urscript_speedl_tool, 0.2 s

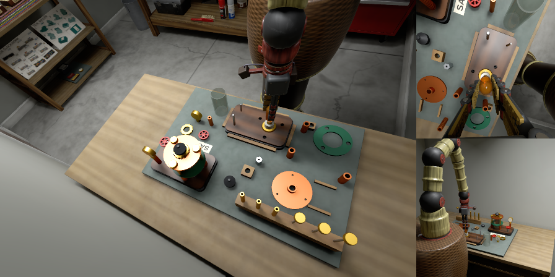R 102 534 389, -1 100 0, 9 0 100, 28. Base. Camera 668, -16 85 50, 98 19 0

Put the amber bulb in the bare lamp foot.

speedl(in_tool([0.001, -0.001, 0.005, 0.00, 0.00, 0.00]), a=5)
rq_move(207)
set_base([0.000, 0.000, 0.00])
